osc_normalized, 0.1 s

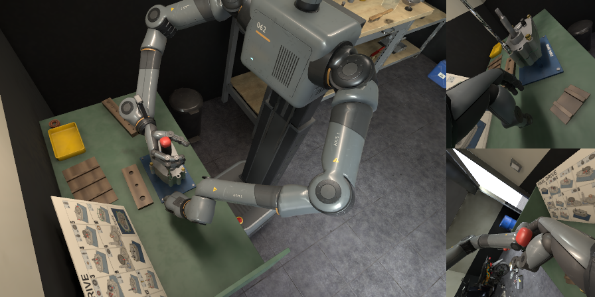R 458 9 1137, -63 77 2, 75 62 -22, 30, tips 16 23 124, 26 70 124, 6 70 125, -15 73 121. L 514 71 879, 0 0 -100, -22 97 0, 58, tips 16 -9 124, 27 -84 125, 6 -84 125, -13 -40 67. Base. Camera 698 392 1807, -42 -39 -82, -77 62 10

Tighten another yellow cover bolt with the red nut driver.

[0.000, 0.000, 0.000, 0.000, 0.000, 0.000, 0.41, 0.000, 0.000, 0.000, 0.000, 0.000, 0.000, 0.000, 0.000, 0.000, 0.000, 0.000, 0.000, 0.000, 0.000, 0.000, 0.000, 0.000, 0.000, -0.21, 0.000, 0.000, 0.000, 0.000, 0.000, 0.000, 0.000, 0.000, 0.000, 0.000, 0.000, 0.000, 0.000, 0.000, 0.000]
